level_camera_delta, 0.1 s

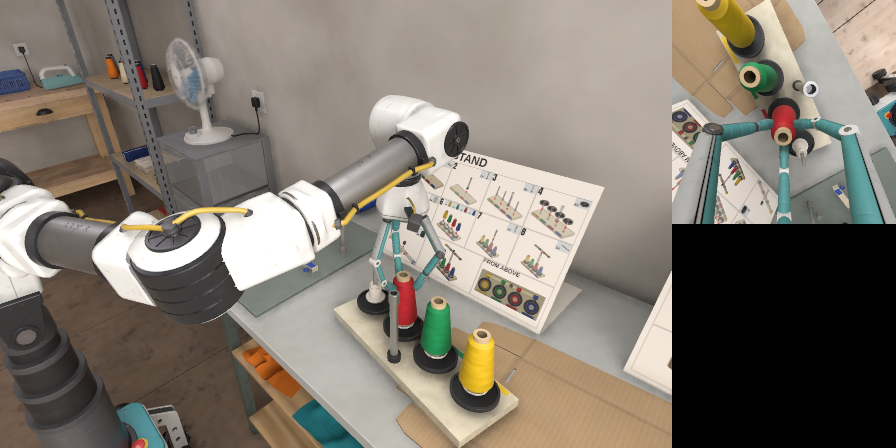R 91 485 618, 2 100 0, -91 2 42, 33, tips 0 -24 198, 19 11 198, -20 12 199. Base. Camera 630, -3 50 87, 100 6 0

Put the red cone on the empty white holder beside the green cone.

R500503500500500500502t500499500i501501500m499501500 B500500500
